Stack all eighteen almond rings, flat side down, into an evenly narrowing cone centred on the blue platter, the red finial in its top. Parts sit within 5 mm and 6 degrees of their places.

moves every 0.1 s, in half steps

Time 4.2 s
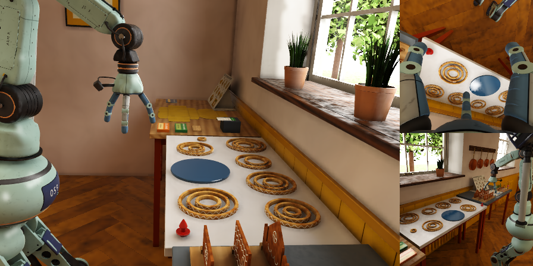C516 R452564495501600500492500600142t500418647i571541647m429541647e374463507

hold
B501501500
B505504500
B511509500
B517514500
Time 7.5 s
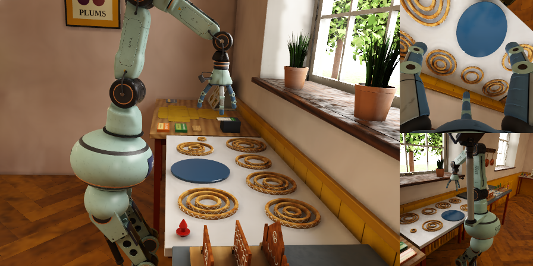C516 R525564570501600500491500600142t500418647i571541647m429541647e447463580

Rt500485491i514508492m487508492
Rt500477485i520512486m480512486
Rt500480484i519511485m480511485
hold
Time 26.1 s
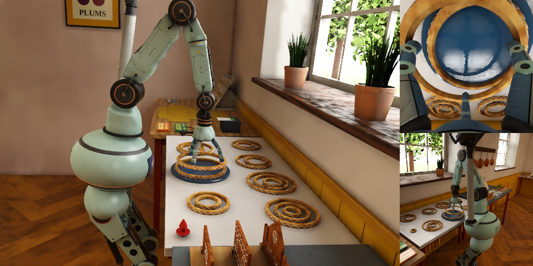C516 R512624580500600499542501591142t500411642i572539646m427539646e486479581

R499538532
R501534512
R500520502
hold
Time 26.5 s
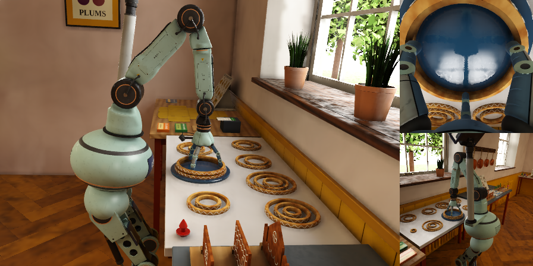C516 R512631584500600500542500591142t500411642i572539646m427539646e493483583

hold
Rt500507504i497500501m504500501
Rt500512506i488495504m513495504
Rt500519507i478489506m522489506
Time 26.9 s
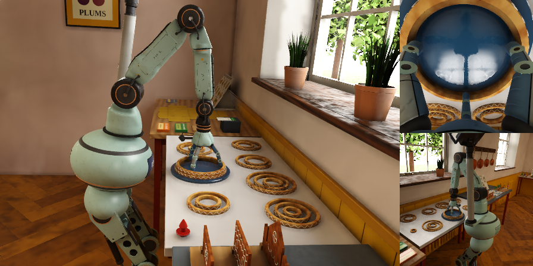C516 R512631584500600500542499591142t500416645i569539647m431539647e493484583

R500502500t500519506i475486505m525486505
Rt500497498i508505497m492505497
R500500500t500491497
R500488500
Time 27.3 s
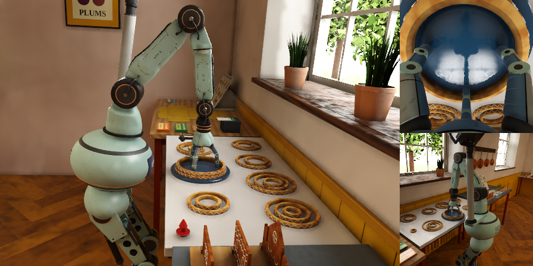C516 R512631584500600500542500591131t500423648i563536649m437536649e493484583

R502468500
R514454495
R539450485
R566462478
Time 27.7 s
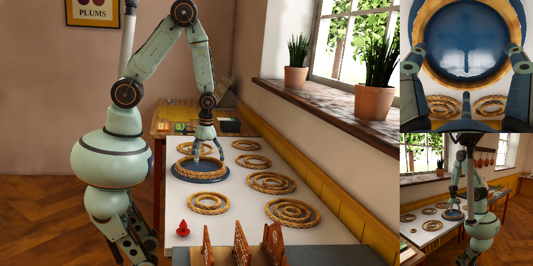C516 R516622583500600500542500591142t500421647i569539647m431540646e486478582

R587484472
R595500468
R597504467
R597504467
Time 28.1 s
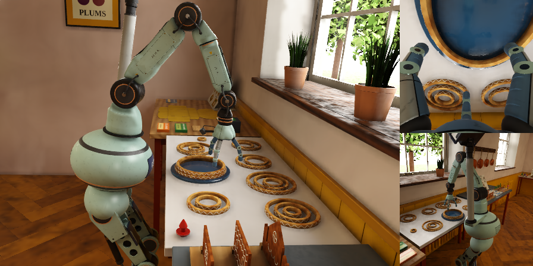C516 R536620576500600500542500591142t500420647i569539647m431540646e492483579

R597502467
R597502467
R597502467
R597502467
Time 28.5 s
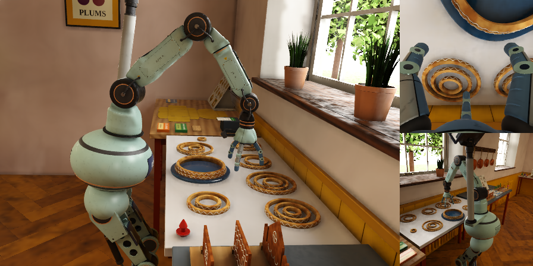C516 R557621569500600500542500591142t500420647i569539647m431540646e502492575

R597500467
R595502468
R589506470
R573518474
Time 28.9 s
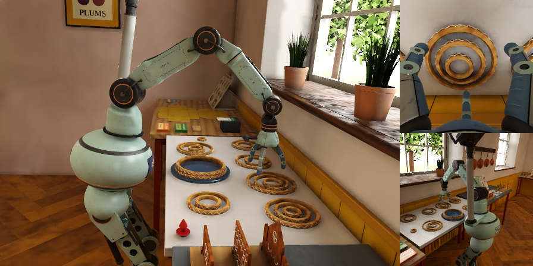C516 R578621562499600500542500591142t500420647i569539647m431540646e511504571

R546532484
R523532494
R508516499
hold
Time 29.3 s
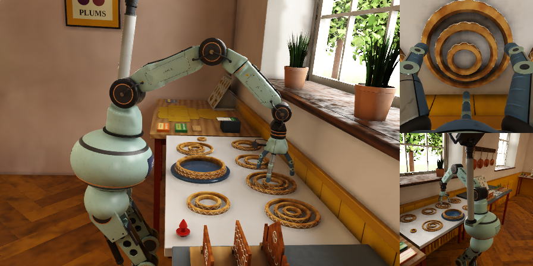C516 R585627560500600500542500591142t500420647i569539647m431540646e516512570

hold
R498516502
R496530502
R496532502
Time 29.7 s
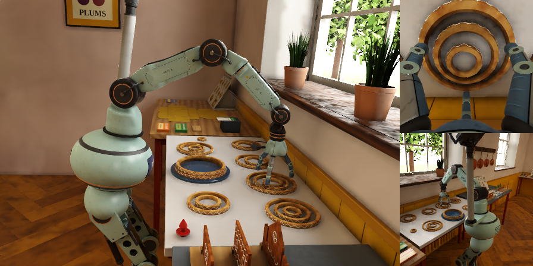C516 R584630560500600500542500591142t500420647i569539647m431540646e516513570

R498526500
R498522500
R500518500
R500518500
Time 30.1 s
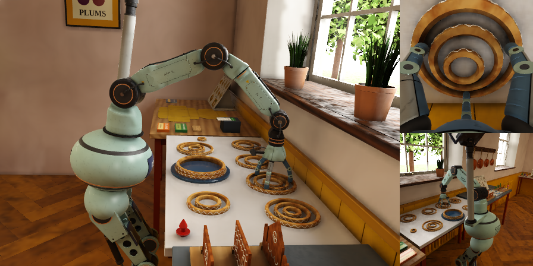C516 R584635560500600500542500591142t500421647i569539647m431540646e518516570

R500516500
R500510500
hold
hold
Rt500494499i506504498m494504498
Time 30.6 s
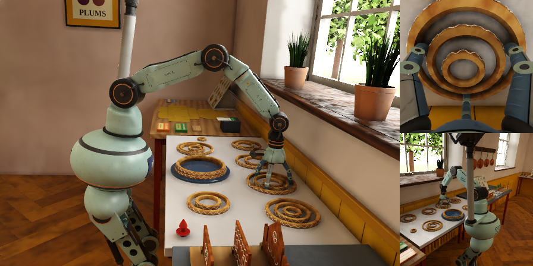C516 R584637560500600500542500591142t500421647i569539647m432540647e518517570

Rt500495499i507504497m493504497
Ri509505496m491505496
Rt500491496i512507494m488507494
Rt500489496i514508493m486508493
Rt500487494i514509492m486508492
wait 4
R500494500
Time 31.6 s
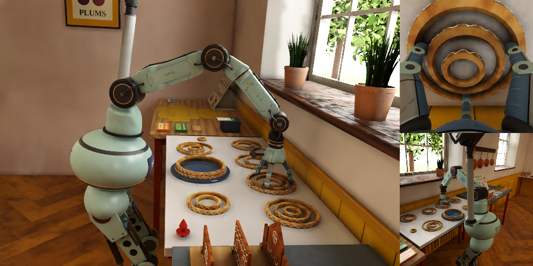C516 R584637560500600500542500591142t500421647i569539647m432539646e518517570

R500482500
R500474500
R500472500
R500482500
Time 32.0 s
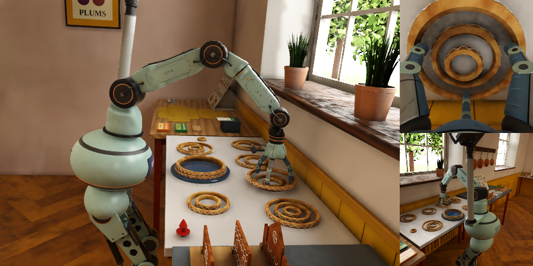C516 R584631560500600500542500591142t500421647i569539647m432539646e517514570

hold
hold
R496478502
R486460505
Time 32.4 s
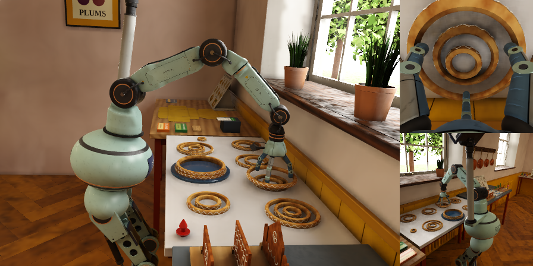C516 R583628560500600500542500591142t500421647i569539647m432539646e516513570

R461454513
R432460522
R413468528
R401478531
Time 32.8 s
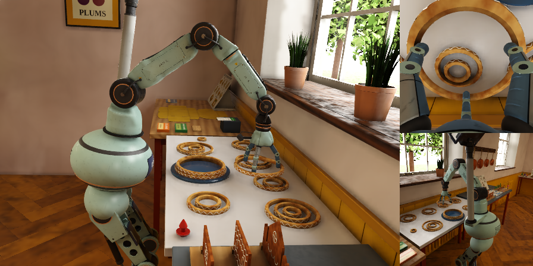C516 R568621565501600500542500591142t500421647i569539647m432539646e507499573

R397486533
R397492533
R399496533
R399498533
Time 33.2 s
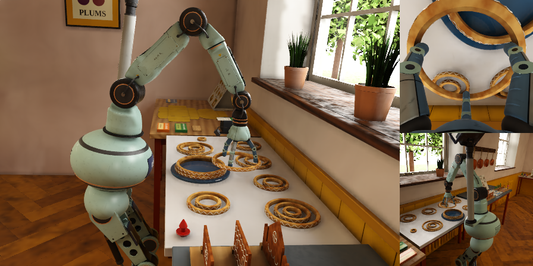C516 R545619572501600500542500591142t500421647i569539647m431539646e496486576

R397498533
R397498533
R399500531
R401502531
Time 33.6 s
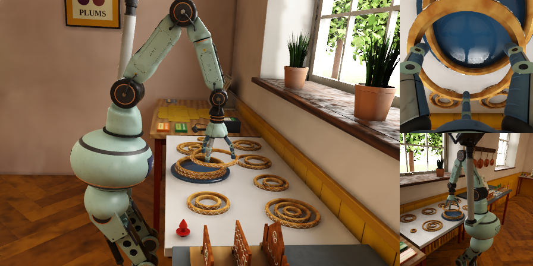C516 R523619579501600500542500591142t500420647i569539647m432539646e486479580

R417518527
R438534521
R465540511
R488534503
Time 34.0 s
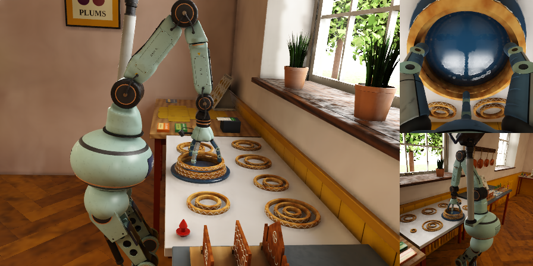C516 R511626583500600500542500591142t500420647i569539647m432539646e487479582

R498520500
hold
hold
Rt500502500i499500500m501499501
Rt500510503i487493504m514492504
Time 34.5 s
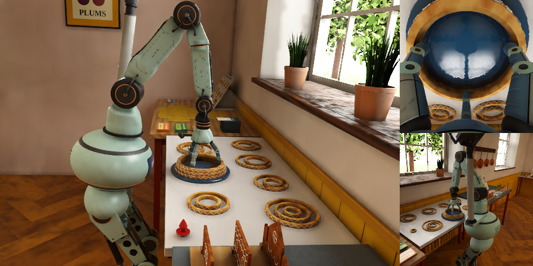C516 R511627583500600500542500591142t500421647i569539647m432539646e489481582

Rt500521504i473485505m529484505
Rt500527504i464479503m537479502
Rt500520501i473485500m527485499
Rt500484496i521512495m478513496
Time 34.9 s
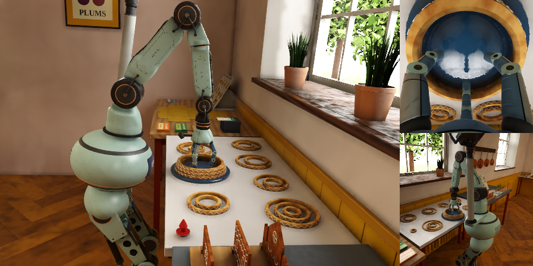C516 R511628583500600500542500591072t500448651i535520651m466520650e489481582

Rt500477495m468518496
hold
R502492500t500493498
R502480500
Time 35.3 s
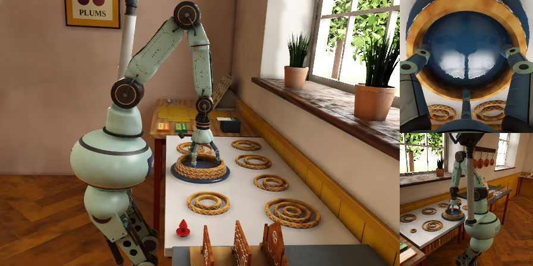C516 R512627583500600500542500591133t500425647i564537647m436537647e489480582

R500470500
R498466500
R500472500t500501500
hold
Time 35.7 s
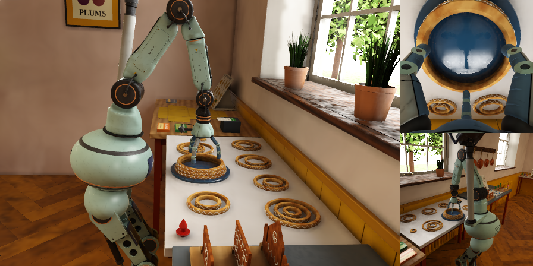C516 R511621583500600500542500591135t500424647i565537647m435538646e482476582

hold
hold
R497488512t500490498i509505498m491505498
R494478526500502500500
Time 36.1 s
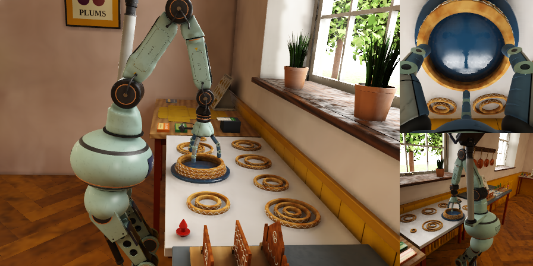C516 R511619584500600500542500591140t500422646i568539647m432539646e481475583

R488482547500510500500t500492498i507504498
R484492567500518500500
R481500581500526500500
R478502586500532500500
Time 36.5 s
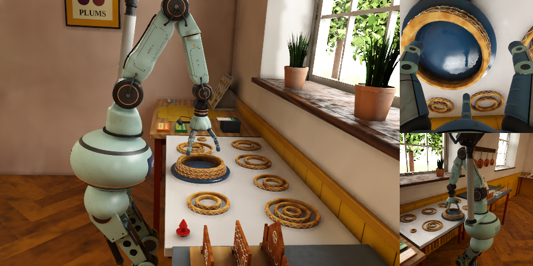C516 R508617598501600500553500585142t500414644i574543645m426542645e477473589

R478504588500534500500
R478504590500534500500
R478504590502534500500
R480504591502534500500
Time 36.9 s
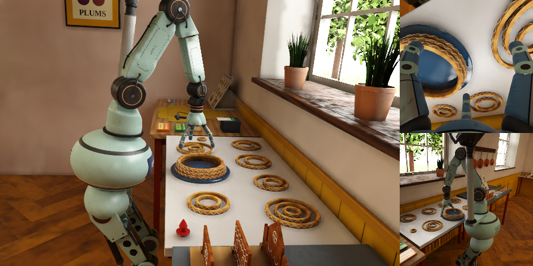C516 R503617617501600499573500568142t500414644i574543645m426543645e476474598

R478508588502534500500
R478508590502534500500
R478508590502536500500
R480510589502534500500
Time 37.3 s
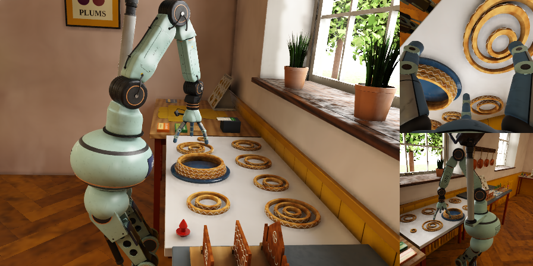C516 R498619637501600499588500547142t500414644i574543645m426543645e475477609

R481518583502534500500
R483526573502534500500
R490532549502528500500
R494534528502520500500
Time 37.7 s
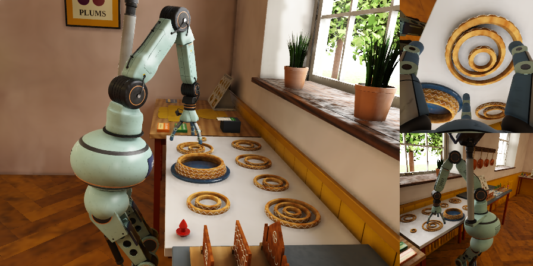C516 R495624652501600499597499524142t500414644i574543645m426543645e476483620

R497522510502510500500
R500508502
hold
hold
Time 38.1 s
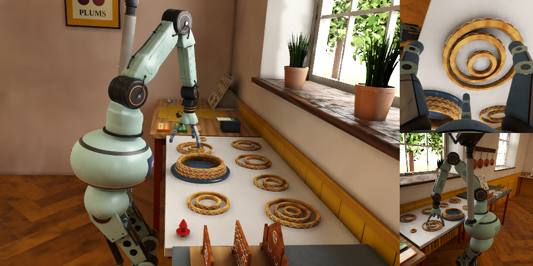C516 R494627653501600500598499520142t500414644i574543645m426543645e477485622

hold
R498514504
R497526508
R497528508
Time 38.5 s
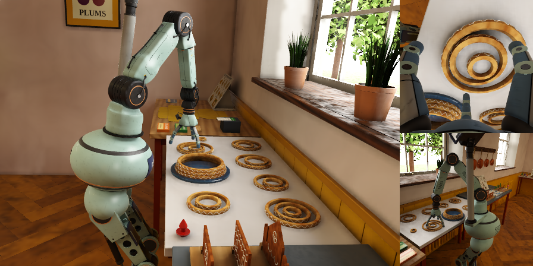C516 R494630654501600500598500520142t500414644i574543645m426543645e478487625

R500524504
R500520500
R500518498
R500516500
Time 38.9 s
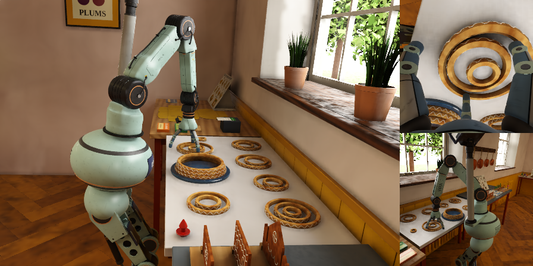C516 R494635655501600500598500520142t500414644i574543645m426543645e480490628

R500514500
R500510500
hold
Ri501500499
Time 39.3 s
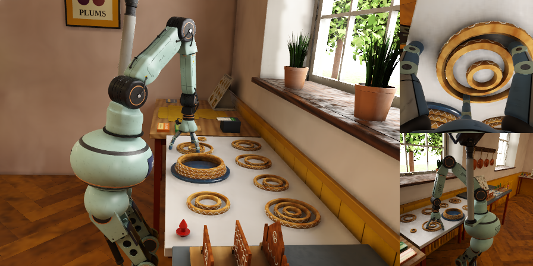C516 R494637655501600500598499520142t500414644i574543645m427542645e481492629

Rm498501499
Ri505503497m494503496
Ri506503497m489506493
Ri509505495m486508491
Ri511505494m485507491
Ri514504492m484504491
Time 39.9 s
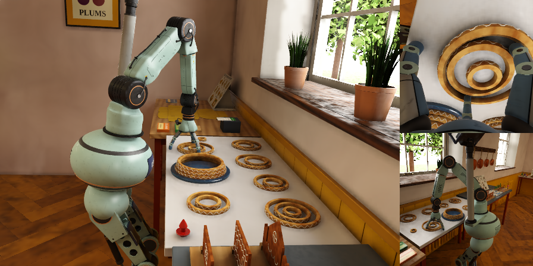C516 R494637655501600500598499520142t500414644i572546644m425547643e481492629

Ri517502491m483501491
Ri519500491m481499490
Ri519499491
hold
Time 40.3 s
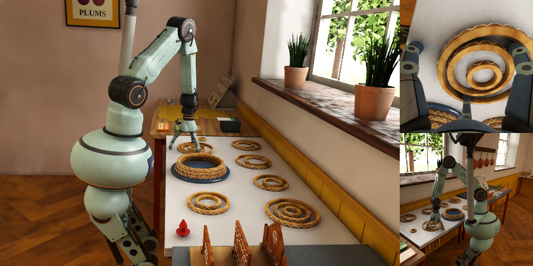C516 R494637655501600500598499520142t500414644i572544645m425544643e481492629

hold
R500490500
R500478500
R500472500
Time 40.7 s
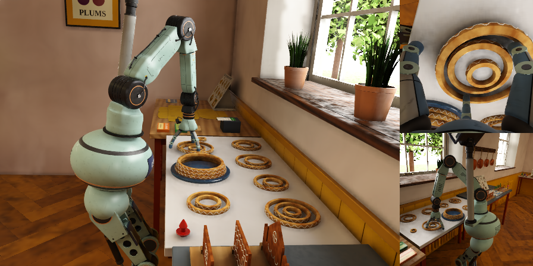C516 R494634655501600500598499520142t500414644i572542645m425543643e480490627

R500472500
R500482500
hold
hold
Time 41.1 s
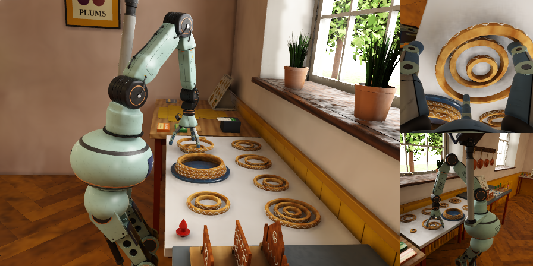C516 R494630655501600500598499520142t500414644i572542645m425543643e479487625

R500482496
R501462488
R505452464500488500500
R509454441500474502500
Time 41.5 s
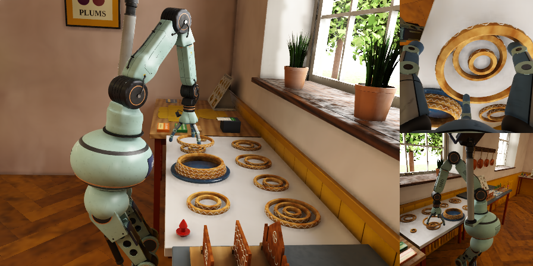C516 R495624651501600500597499523142t500414644i572542645m425543643e476482619

R513460419500468502500
R514468407500466500500
R515478403498466500500
R513484401498468500500
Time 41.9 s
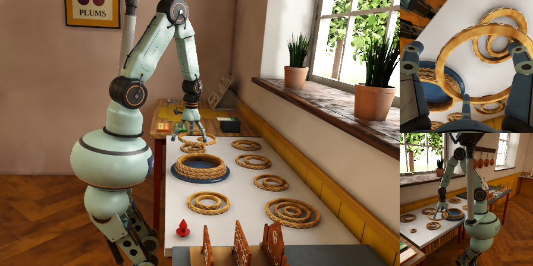C516 R497617634500600501590500544142t500414644i572542645m425543643e473475605

R515490399498468500500
R515494399498468500500
R517498399500468500500
R515500401500468500500
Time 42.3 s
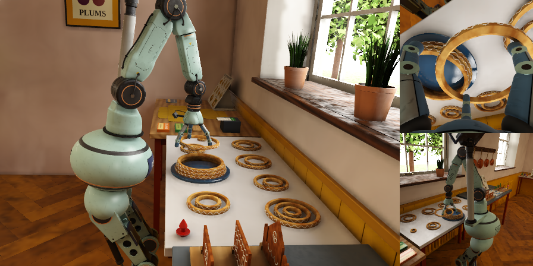C516 R501615610500600501574499567142t500414644i572542645m425543643e473472593

R515500399498468500500
R517500399498466500500
R517500399498466500500
R515502403498470500500
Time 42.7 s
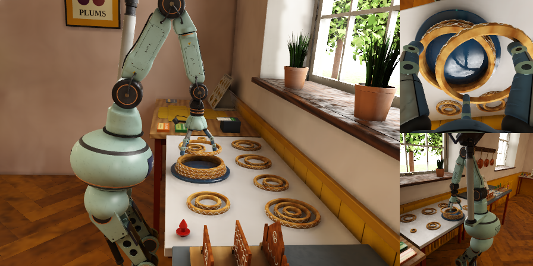C516 R505615588500600501555499584142t500414644i572542645m425543643e474472584

R513520417498476500500
R510536439498482500500
R507540466498490500500
R503534488
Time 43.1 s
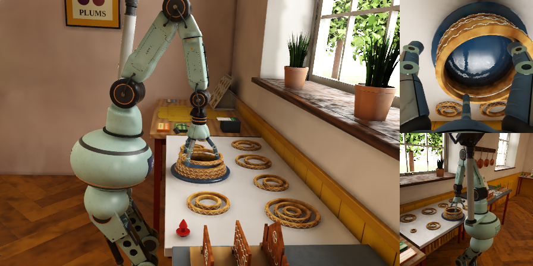C516 R507621574499600501542500591142t500414644i572542645m425543643e482476577

R500520498
hold
hold
hold
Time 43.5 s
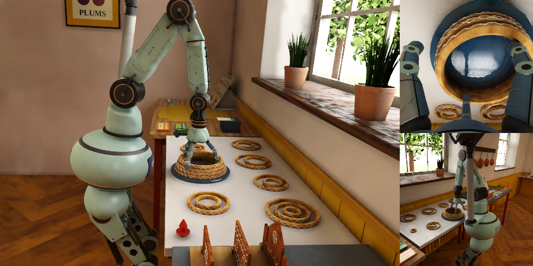C516 R507624574500600500542500591142t500414644i572542645m425543643e484477577

Rt500504502i499499501m501499501
hold
Rm502499502
R500502500i499499501
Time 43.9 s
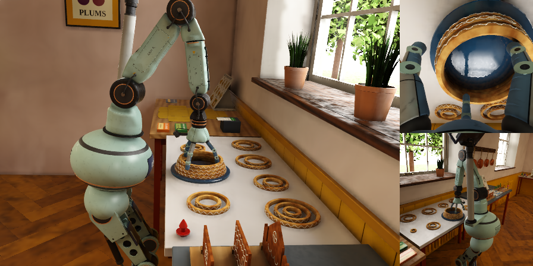C516 R507624574500600500542500591142t500417646i572541646m425543644e484477577

Rm503499502
Rt500501501i497498502m502499501
Rt500505502i492495504m507496503
Rt500500501i501500500m502499501
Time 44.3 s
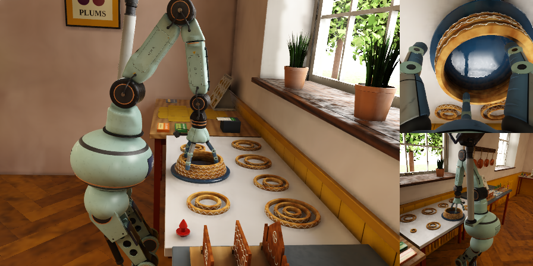C516 R507624574500600500542500591142t500419647i568539648m429541646e485478577

R500492500t500499499
R500478500i504503498
R500468500t500499499m499501500
R498466500
